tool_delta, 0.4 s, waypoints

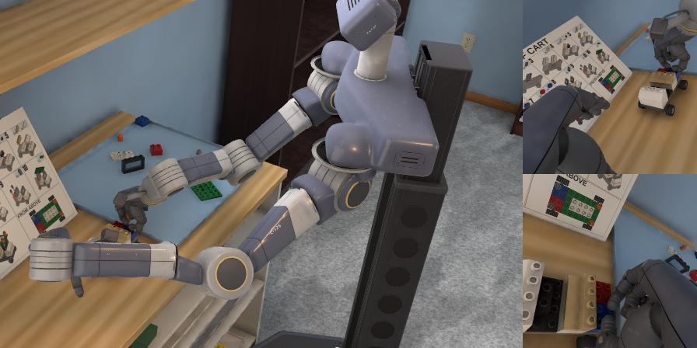R -196 1034 1346, -2 100 2, -66 -3 75, 0, tips 18 35 106, 19 58 107, 6 43 74, -10 40 66, -21 39 60. L -268 928 1067, 13 94 33, 45 24 -86, 96, tips 15 12 123, 21 -106 124, 4 -106 125, -13 -107 122, -28 -104 102. Base. Camera 1098, 6 53 84, 99 -11 0

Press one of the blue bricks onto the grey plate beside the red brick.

R500499520500500500502t500500499i500501500m501500500r500500500l500500500 L500500500500500500500 B500500500
